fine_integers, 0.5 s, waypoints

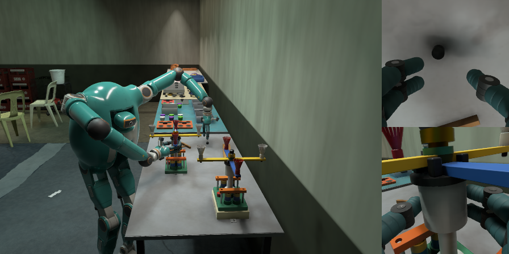R 394 135 944, -3 100 6, 100 3 -3, 42, tips 0 -32 145, 12 28 146, -12 28 146. L 314 557 865, -1 0 -100, 70 -71 -1, 46, tips 0 32 146, 12 -31 147, -12 -31 147. Base. Camera 1394 -1024 1506, -58 76 -29, 79 61 1
39397,13491,94432,-11556,-11626,-11929,4219,0,-3165,14516,1152,2769,14626,-1151,2758,14640,31392,55728,86475,-29028,-11840,119,4558,0,3191,14564,1151,-3063,14654,-1152,-3091,14678,0,0,0

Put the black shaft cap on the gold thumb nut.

39454,13476,94448,-11653,-11637,-11972,2789,0,-1748,14149,1152,1540,14365,-1151,1842,14460,31351,56916,84459,-28984,-11858,17,4582,0,3158,14552,1152,-3013,14640,-1152,-3125,14684,32,-18,0
